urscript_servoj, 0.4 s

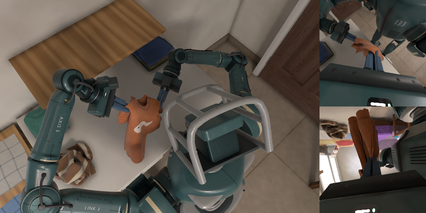R joints 65 51 -53 120 138 -68 123, 305 -49 1055, -40 84 -37, -89 -45 -7, 3. L joints 134 40 -95 93 -18 96 -79, 308 89 1218, -40 -46 -79, -59 79 -15, 2. Torso joints 323. Base. Camera 4 227 1891, 32 -30 -90, -67 -74 1
servoj([1.1272, 0.8954, -0.9202, 2.0927, 2.4034, -1.1850, 2.1398]) # right
rq_move(249) # right
servoj([2.3335, 0.6961, -1.6646, 1.6307, -0.3191, 1.6745, -1.3822]) # left
rq_move(249) # left
set_torso([0.323])
set_base([0.000, 0.000, 0.0000])

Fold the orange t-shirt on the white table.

servoj([1.2640, 0.9788, -0.9092, 2.1681, 2.3286, -1.1901, 2.3217]) # right
rq_move(255) # right
servoj([2.4377, 0.8005, -1.7296, 1.7626, -0.3781, 1.5620, -1.2157]) # left
rq_move(255) # left
